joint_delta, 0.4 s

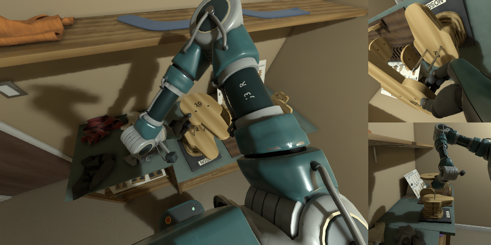R joints 112 8 -129 125 82 -108 -10, 405 -152 338, 49 -86 11, 1 -12 -99, 11, tips 14 33 125, 23 58 126, 6 58 125, -10 43 56, -22 42 51. Torso joints 812. Base. Head -20 53. Camera 123 -28 725, 56 -20 -80, -34 -94 0

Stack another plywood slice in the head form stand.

R450496479469475519554489t502522492i498488496m500493497r500500500l501499501 E500500
